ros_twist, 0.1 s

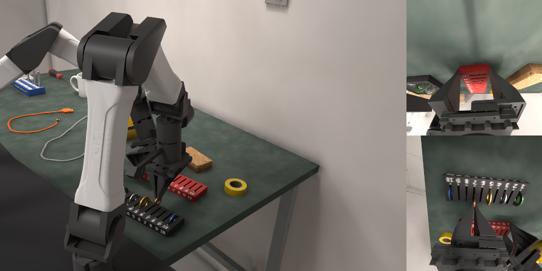R 322 -197 57, 8 2 -100, -8 100 1, 2. L 442 -41 19, 3 -45 -89, 100 8 -1, 64. Camera -201 -690 573, 73 52 -43, 61 -79 8

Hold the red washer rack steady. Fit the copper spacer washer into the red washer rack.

right_twist: {linear: {x: 0.205, y: 0.061, z: 0.069}, angular: {x: 0.02, y: -0.06, z: -0.03}}
right_gripper: {position: 0.000}
left_twist: {linear: {x: -0.001, y: -0.001, z: 0.000}, angular: {x: 0.00, y: 0.00, z: 0.00}}
left_gripper: {position: 0.060}
